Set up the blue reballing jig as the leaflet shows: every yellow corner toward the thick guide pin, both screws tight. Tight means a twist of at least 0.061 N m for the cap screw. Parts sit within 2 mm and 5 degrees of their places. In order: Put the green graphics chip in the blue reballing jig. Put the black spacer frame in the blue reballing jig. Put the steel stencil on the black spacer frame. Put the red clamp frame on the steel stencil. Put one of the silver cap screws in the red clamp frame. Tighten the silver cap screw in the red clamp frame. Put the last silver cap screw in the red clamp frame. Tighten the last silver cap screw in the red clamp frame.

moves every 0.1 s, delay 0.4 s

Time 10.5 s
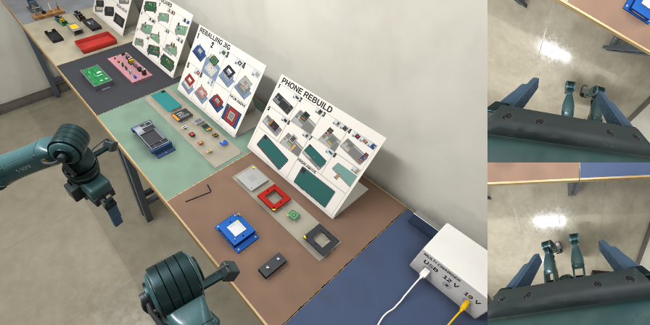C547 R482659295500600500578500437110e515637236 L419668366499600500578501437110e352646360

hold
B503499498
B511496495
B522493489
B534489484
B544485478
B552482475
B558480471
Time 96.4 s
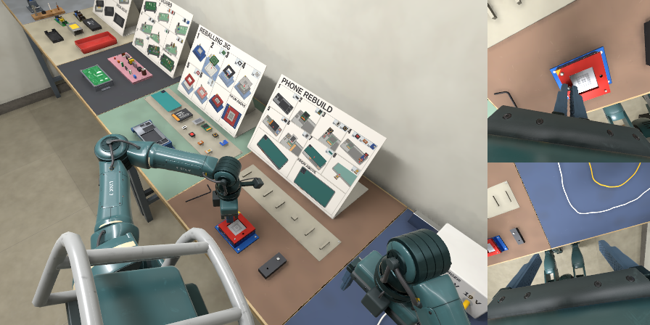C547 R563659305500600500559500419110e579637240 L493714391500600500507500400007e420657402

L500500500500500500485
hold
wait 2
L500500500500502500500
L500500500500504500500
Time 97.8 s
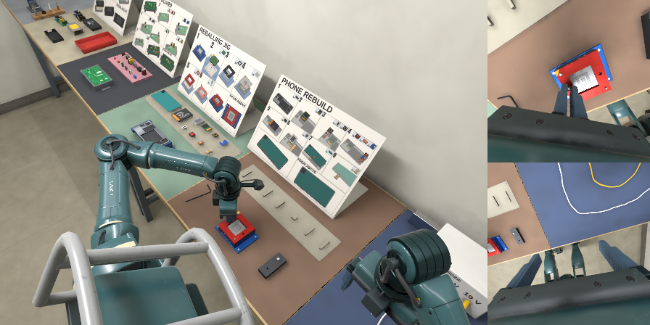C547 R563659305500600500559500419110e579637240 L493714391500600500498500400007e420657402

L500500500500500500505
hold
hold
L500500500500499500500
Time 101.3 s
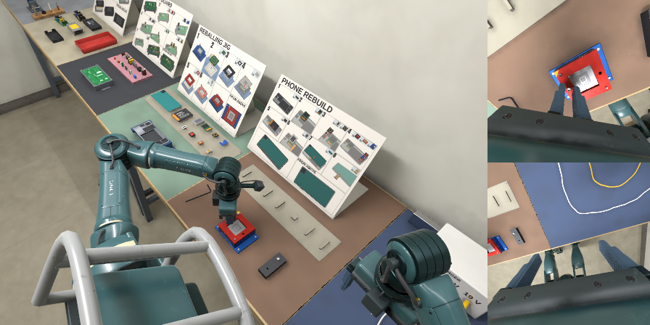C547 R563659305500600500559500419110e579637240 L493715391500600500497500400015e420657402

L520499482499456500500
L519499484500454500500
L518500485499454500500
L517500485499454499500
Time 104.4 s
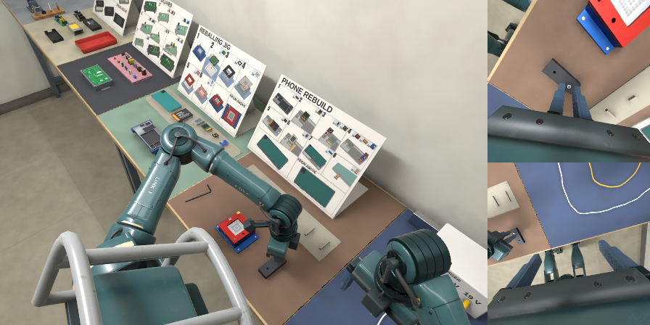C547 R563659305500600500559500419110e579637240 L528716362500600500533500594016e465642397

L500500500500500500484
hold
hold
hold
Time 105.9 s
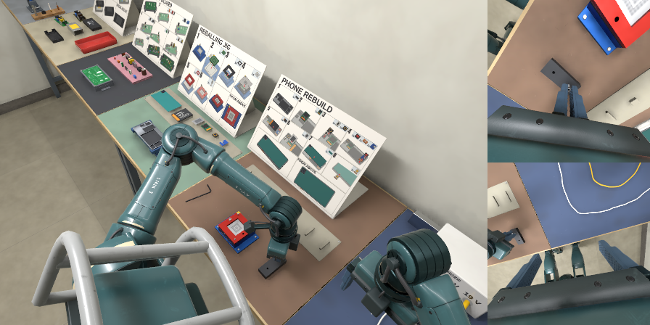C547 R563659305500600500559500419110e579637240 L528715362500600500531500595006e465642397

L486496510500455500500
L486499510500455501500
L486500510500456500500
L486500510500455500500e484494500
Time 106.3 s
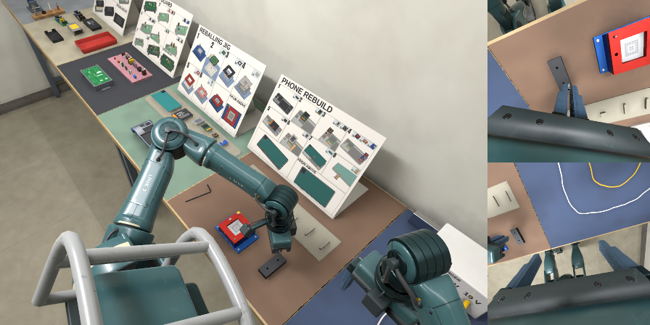C547 R563659305500600500559500419110e579637240 L525708365500600500479500598006e459637397

L487500509500455500500e485493499
L487500509500455501500e485495500
L487500510500455501500e485497501
L486500511500455500500e481501503
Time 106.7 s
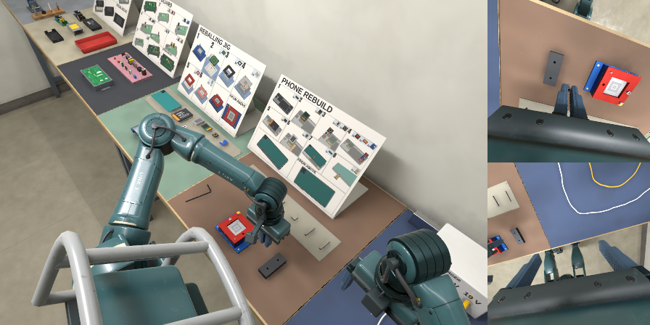C547 R563659305500600500559500419110e579637240 L519707369500600500424500565006e452635398

L485500510500457500500e480508505
L485501510500460500500
L486501510500464500500
L488502510500470500500
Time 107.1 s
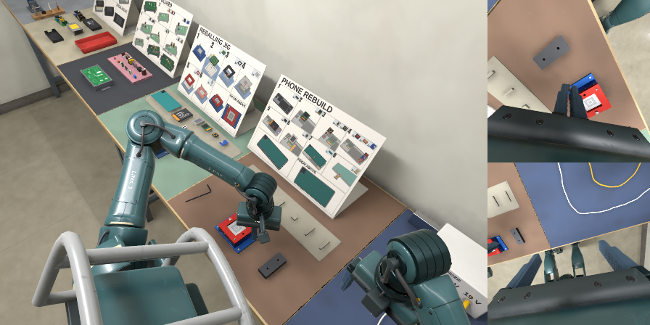C547 R563659305500600500559500419110e579637240 L513707372500600500400500506006e446633398

L490503508499476500500
L493504505500484500500
L496503503500491500500
L498503501500495500500
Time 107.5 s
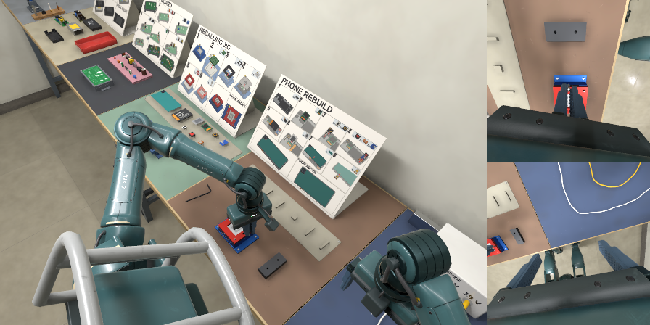C547 R563659305500600500559500419110e579637240 L507707377500600500414500450006e438635399

L499502501
hold
hold
hold
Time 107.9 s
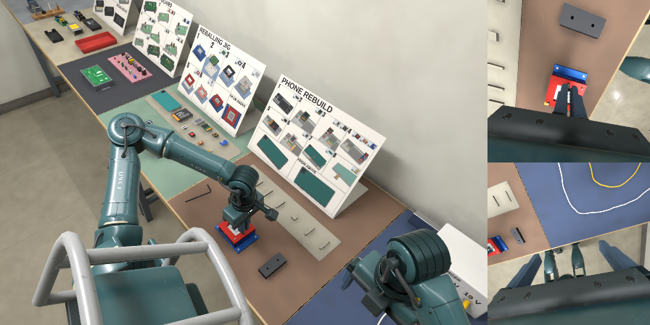C547 R563659305500600500559500419110e579637240 L504709379500600500429500429006e434637400

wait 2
L500501500500496500500
L500502500500490500500
L500503500500490500500
L500503500
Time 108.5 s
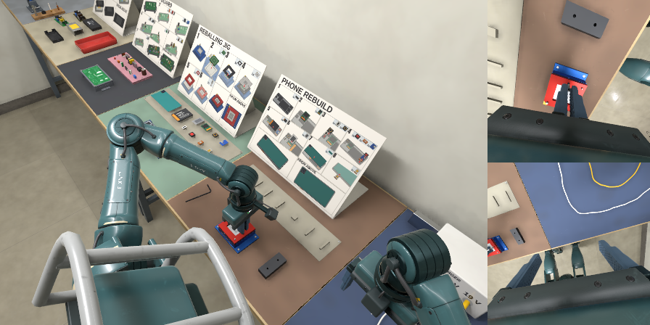C547 R563659305500600500559500419110e579637240 L503709379500600500431500428006e433637400

L500504500
L500504500
L500505500
L500505500e500507503
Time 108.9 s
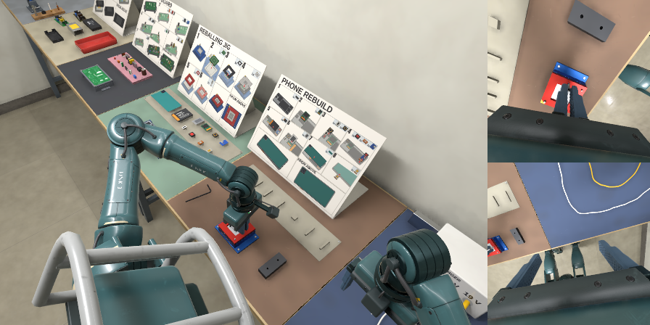C547 R563659305500600500559500419110e579637240 L503710379500600500439500421006e434637400

L500504500500499500500e500509504
L500503500e500505502
L500502500
L500502500
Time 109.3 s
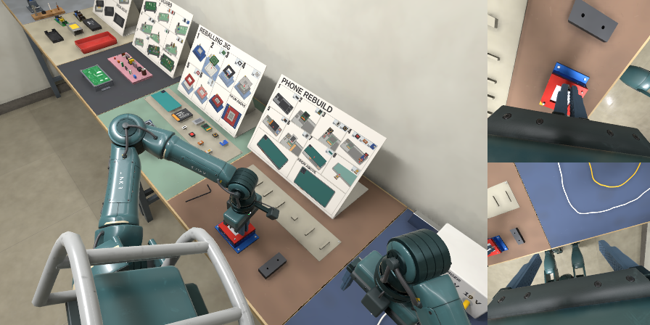C547 R563659305500600500559500419110e579637240 L503712379500600500439500421006e434638400

hold
hold
hold
L500501500
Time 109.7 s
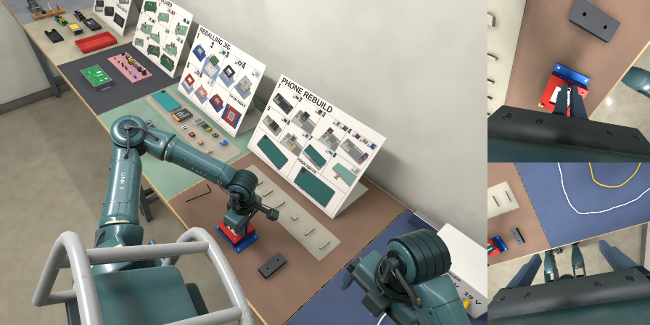C547 R563659305500600500559500419110e579637240 L503713379500600500440500420006e434640401

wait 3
L500501500500525500500
L500500500500549500500
L500500500500560500500e500504501
L500500500501561500500
L500500500501561500500
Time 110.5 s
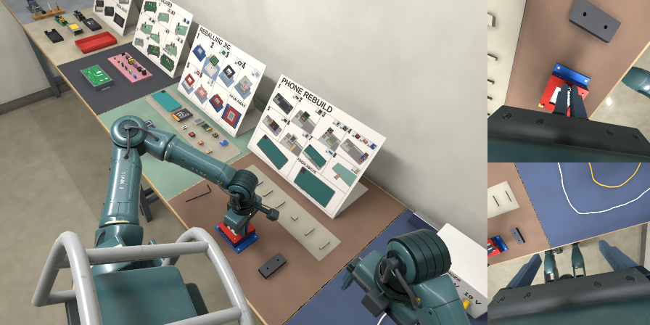C547 R563659305500600500559500419110e579637240 L504713379500600500437500422006e434640401

L499500500501561500500
L499500500501560500500e499504501
L499500500501560500500
L499500500501561501500
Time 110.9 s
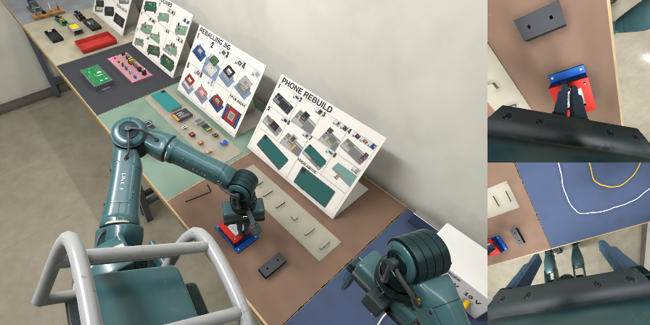C547 R563659305500600500559500419110e579637240 L504713379500600500400500497006e434642402

L499500500501561501500e500503501
L499500500501561501500
L499500500500561500500e500502500
L499500500500561500500
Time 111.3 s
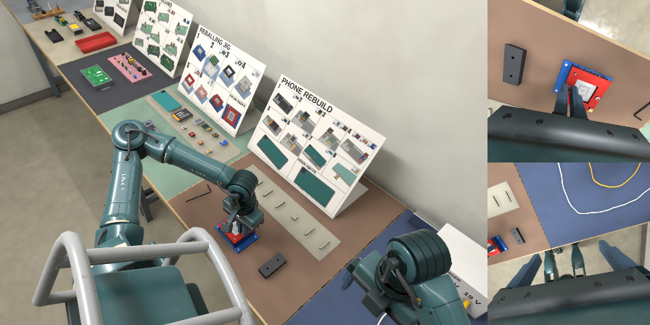C547 R563659305500600500559500419110e579637240 L504714379501600500433500574006e433644402

L499500500501561500500
L499500500501561501500e501502501
L499500500501561501500
L499500500501560500500
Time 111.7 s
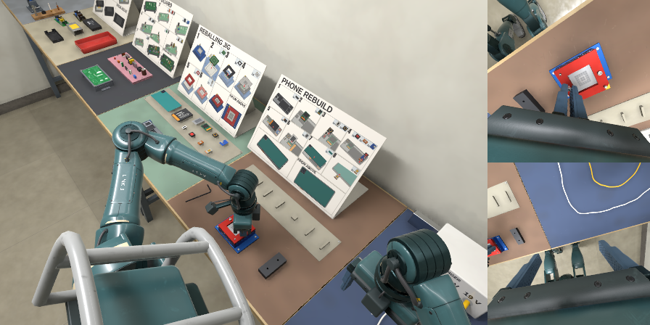C547 R563659305500600500559500419110e579637240 L504714379501600500515500599006e434646403

L499500500501561500500e500503500
L499500500501561500500
L499500500501561501500
L499500501501561501500e500503501
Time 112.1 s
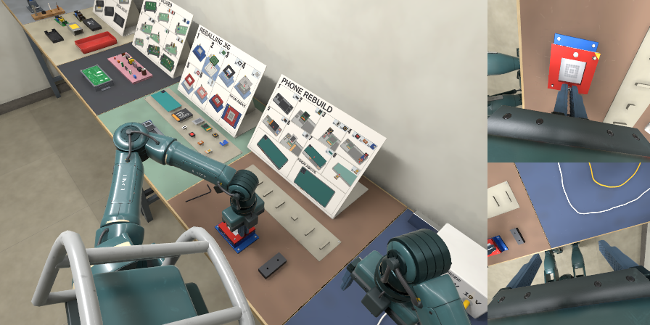C547 R563659305500600500559500419110e579637240 L504714379500600500586500552006e434647403

L500500500501561501500
L500500500500560500500e500500500
L500500500500561500500
L500500500501561500500
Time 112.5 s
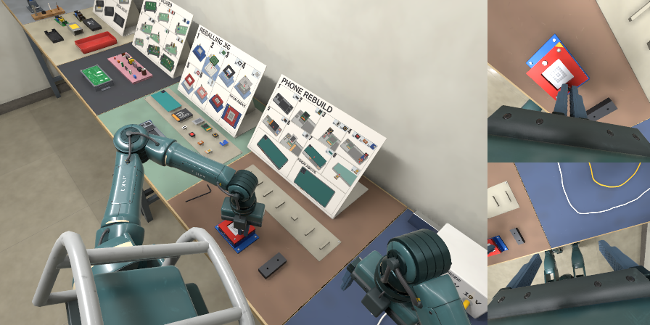C547 R563659305500600500559500419110e579637240 L504714379500600500594500467006e433649403

L500500500501557500500
L500500500501537500500e500500500
hold
hold
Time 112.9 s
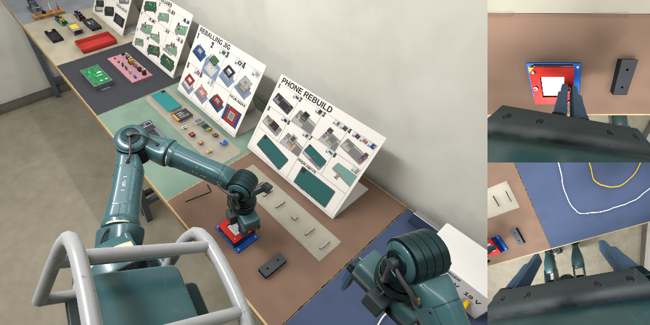C547 R563659305500600500559500419110e579637240 L503714379500600500535500406006e433650404

hold
L500500500500500500514
L500500500500500500506
hold
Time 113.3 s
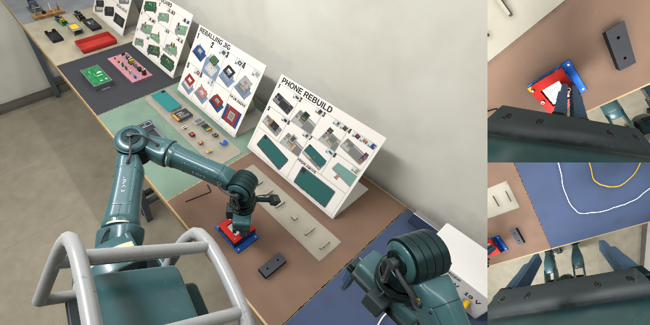C547 R563659305500600500559500419110e579637240 L503714379500600500493500400006e433650404

hold
L500500500500487500500
L500500500499464500500
L500500500499447500500e501496499
L500500500499441500500
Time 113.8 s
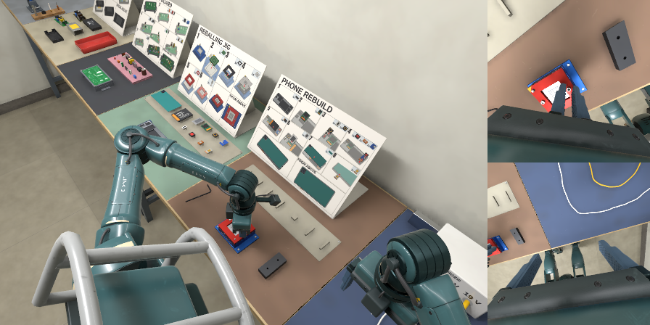C547 R563659305500600500559500419110e579637240 L503714379500600500493500400012e433650404

L500500500500440500500
L500500500500439500500
L500500500499439500500e500495499
L500500500499439500500
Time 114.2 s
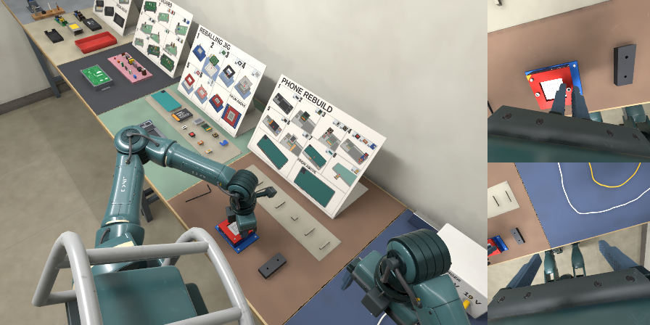C547 R563659305500600500559500419110e579637240 L503714379500600500536500407012e433650404

L500499500500440500500
L500500500500440500500
L500500500499440499500e498497499
L500500500499439499500
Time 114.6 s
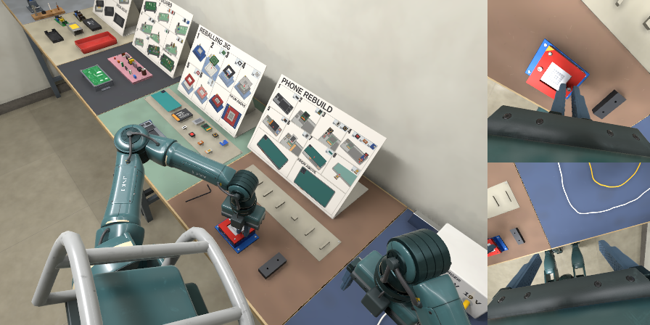C547 R563659305500600500559500419110e579637240 L503714379500600500594500467012e433649403

L500500500499439500500e501494498
L500500500499439500500
L500500500500440500500
L500500500500440500500
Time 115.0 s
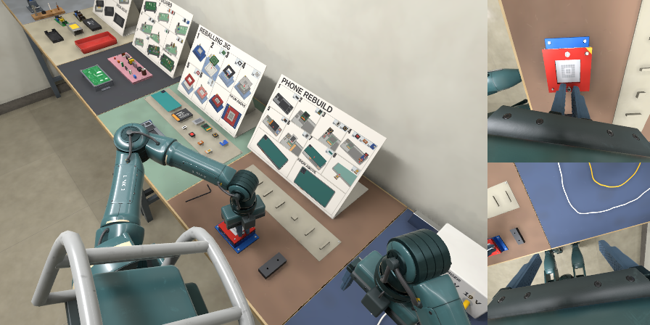C547 R563659305500600500559500419110e579637240 L503714379500600500591500541012e433648403

L500500500499440500500e500496499
L500500500499439500500
L500500500500439500500e502493498
L500500500500440500500
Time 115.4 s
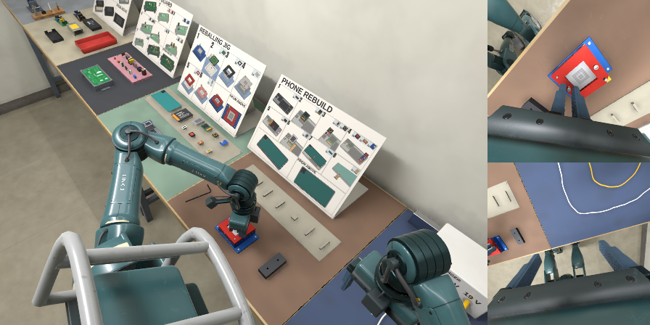C547 R563659305500600500559500419110e579637240 L503714379500600500516500599012e433646403

L500500500499440500500
L500500500499439500500e500495499
L500500500500439500500
L500500500500440500500
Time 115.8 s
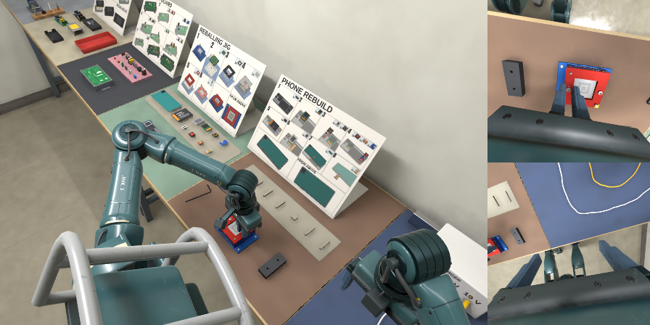C547 R563659305500600500559500419110e579637240 L503714379500600500434500575012e434644402

L500500500499453500500
L500500500499476500500
L500500500500493500488
hold
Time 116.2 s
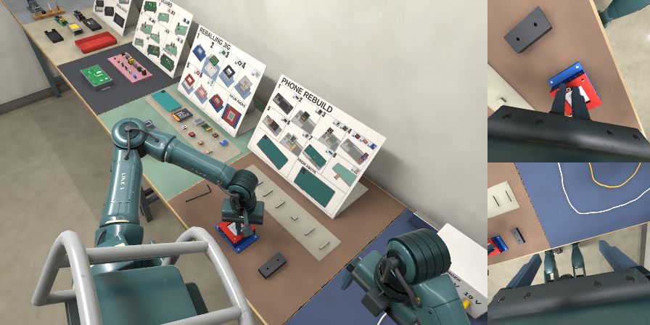C547 R563659305500600500559500419110e579637240 L504714379500600500400500509012e434642402

hold
hold
L499500500500513500500e499497499
L499500500500537500500
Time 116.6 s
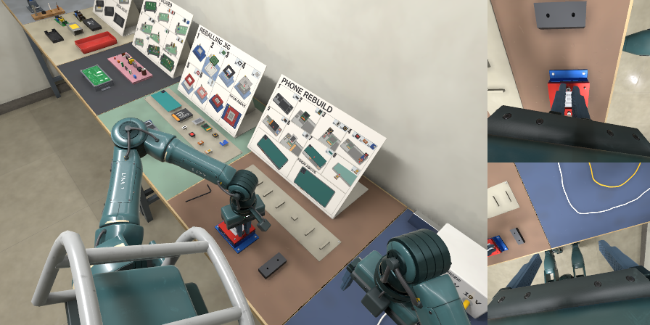C547 R563659305500600500559500419110e579637240 L503714379500600500410500456010e434642402

L499500500501554501500
L499500500501560501500
L499500500501561500500e501503500
L499500500500561500500
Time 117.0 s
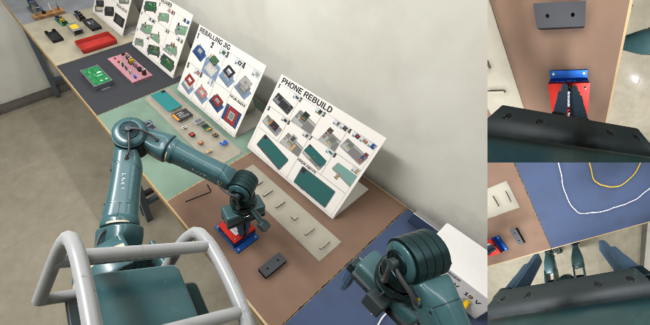C547 R563659305500600500559500419110e579637240 L504714379500600500407500462006e434642402

L499500500501561500500
L499500500501561500500
L499500500501561501500e500502501
L499500500501562501500
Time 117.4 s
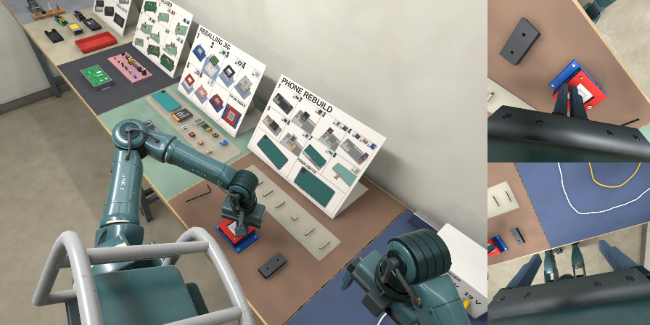C547 R563659305500600500559500419110e579637240 L504714379500600500405500531006e434644402

L499500500501561501500
L499500500500561500500e500502500
L499500500500561500500
L499500500501561500500
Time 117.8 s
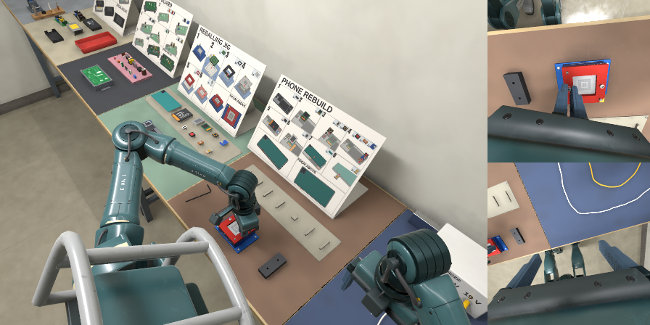C547 R563659305500600500559500419110e579637240 L504714379501600500473500596006e433646403

L499500500501560501500
L499500500501560501500e502501500
L499500500501560500500
L499500500501561500500
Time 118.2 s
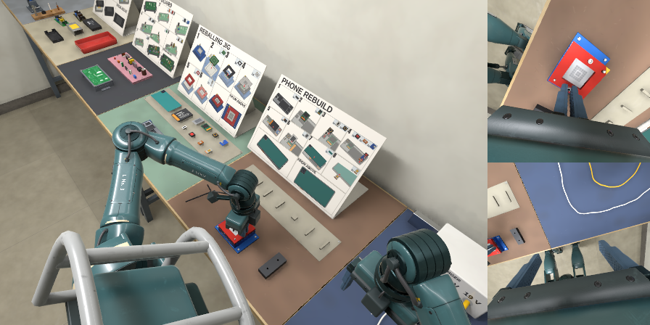C547 R563659305500600500559500419110e579637240 L504714379501600500557500582006e433647403

L499500500501561501500
L499500500501561501500e501500500
L500500500500560501500
L500500500500560500500
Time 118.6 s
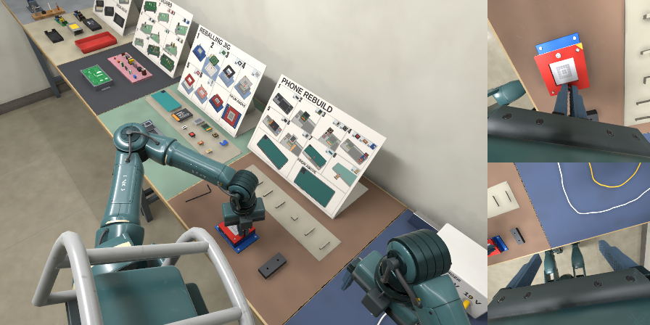C547 R563659305500600500559500419110e579637240 L504714379500600500598500520006e433648403

L500500500501560500500
L500500500501561500500e501500500
L500500500501548500500
L500500500500524500500
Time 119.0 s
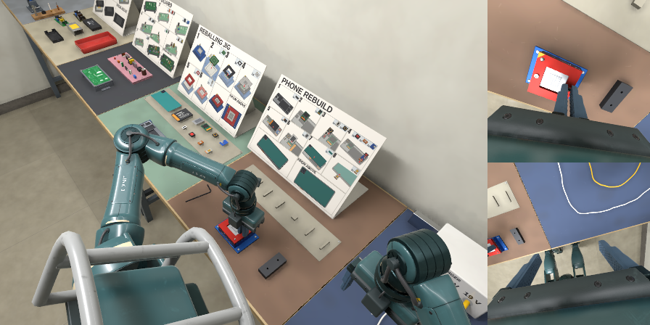C547 R563659305500600500559500419110e579637240 L504714379500600500571500430006e433649403

hold
hold
L500500500500500500514
L500500500500500500506
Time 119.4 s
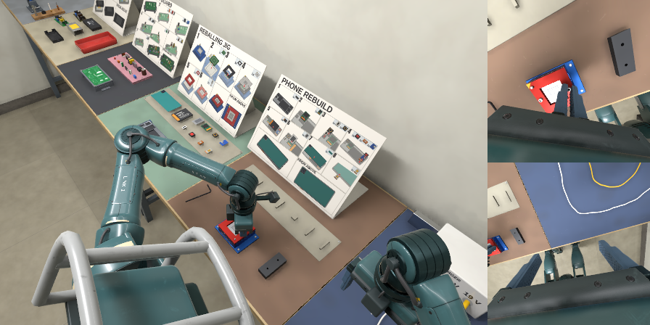C547 R563659305500600500559500419110e579637240 L504714379500600500498500400006e433650404

hold
hold
L500500500500496500500
L500500500500476500500
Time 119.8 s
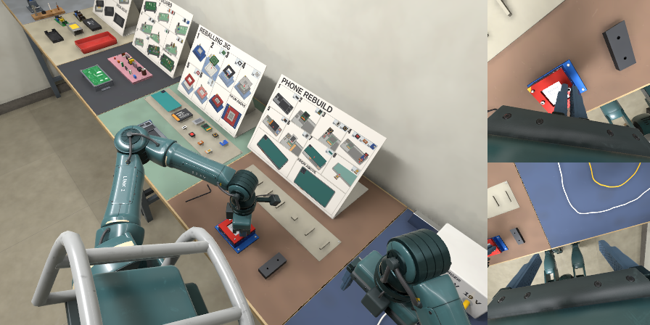C547 R563659305500600500559500419110e579637240 L504714379500600500492500400009e433650404

L500500500500454500500
L500500500499442500500e500496499
L500500500499440500500
L500499500499439500500
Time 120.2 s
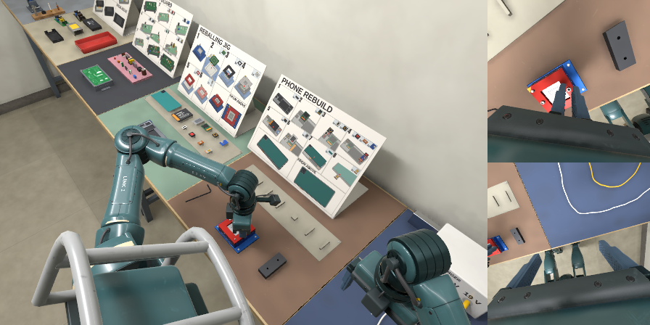C547 R563659305500600500559500419110e579637240 L504714379500600500494500400012e433650404

L500499500500439500500e499497500
L500500500500440500500
L500500500499440500500e500496499
L500501500499439500500
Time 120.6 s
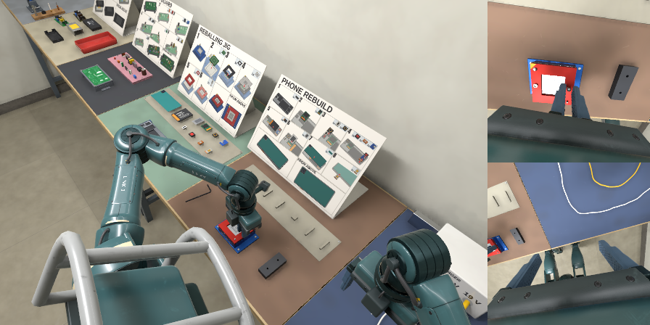C547 R563659305500600500559500419110e579637240 L503714379500600500563500423012e433649404

L500500500500439500500
L500500500500440500500e500496499
L500500500499440499500
L500500500499439499500
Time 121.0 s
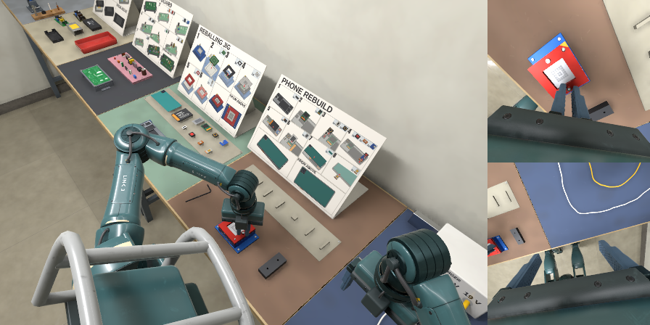C547 R563659305500600500559500419110e579637240 L503714379500600500600500499012e434648403

L500500500499439500500e500495499
L500500500500440500500
L500499500500440500500
L500500500499440500500e501496499
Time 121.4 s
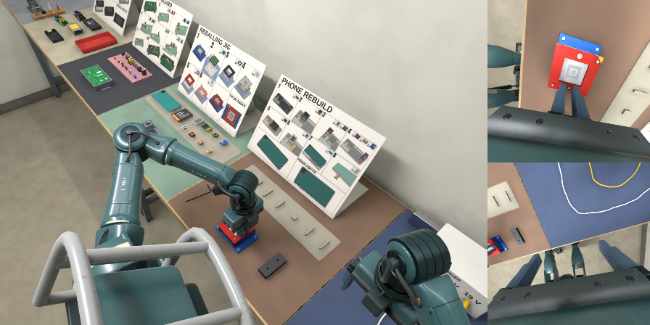C547 R563659305500600500559500419110e579637240 L503714379500600500565500576012e433647403

L500500500499439500500
L500500500500439500500
L500500500500440500500e502495498
L500500500499440500500
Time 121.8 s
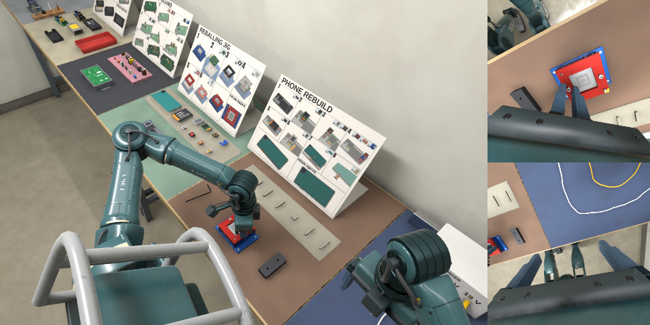C547 R563659305500600500559500419110e579637240 L503714379500600500484500599012e434646403

L500500500499439500500
L499500500499439500500e501495498
L500500500500444500500
L500500500500464500500
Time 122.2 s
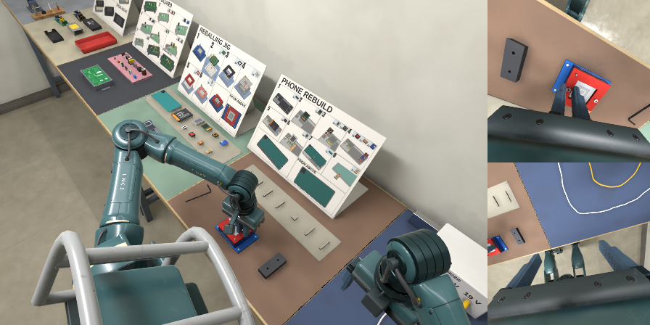C547 R563659305500600500559500419110e579637240 L503714379500600500420500560012e434644402

L500501500500486500488
hold
L500500500
hold
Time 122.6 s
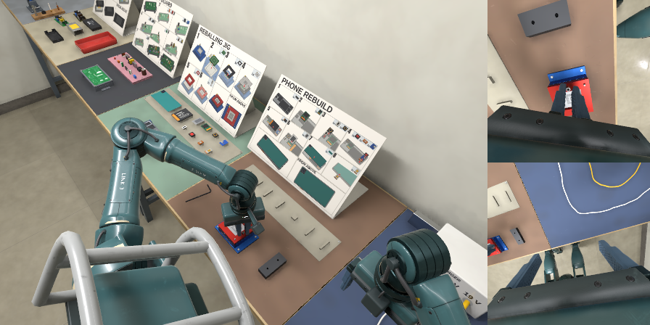C547 R563659305500600500559500419110e579637240 L503714379500600500405500468012e434642401

L500500500500504500500
L500500500500524500500
L500500500500546500500e499503501
L499500500500558500500
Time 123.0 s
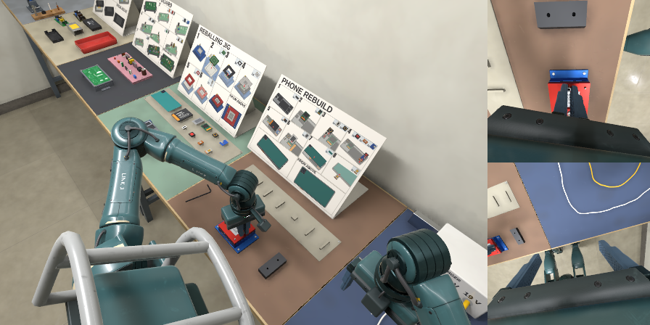C547 R563659305500600500559500419110e579637240 L504714379500600500410500457006e434642401

L499500500501560500500
L499500500501561500500e499504501
L499500500501561501500
L499500500501561501500
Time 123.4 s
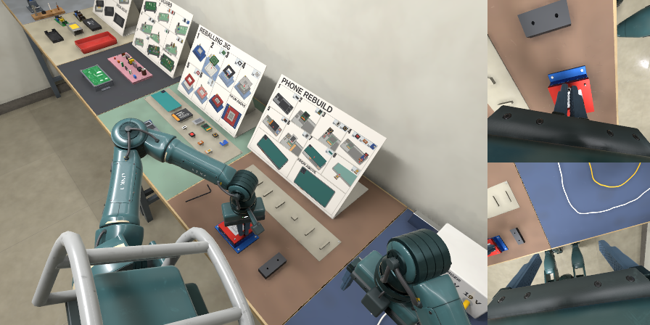C547 R563659305500600500559500419110e579637240 L504714379500600500401500488006e434643402

L499500500501560500500e501502500
L499500500501560500500
L499500500501561500500
L499500500501561501500
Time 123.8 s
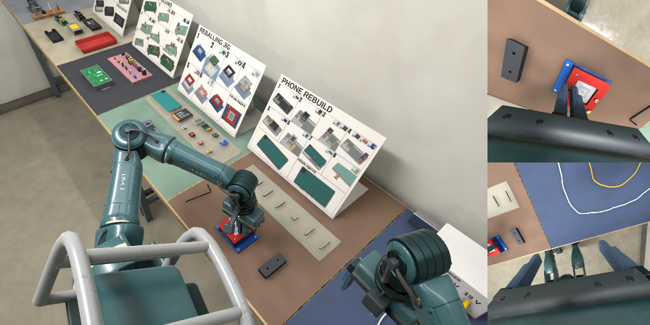C547 R563659305500600500559500419110e579637240 L504714379500600500427500569006e434645402

L499500500501560501500e500503501
L499500500501560501500
L499500500500561500500e500501500
L499500500500561500500
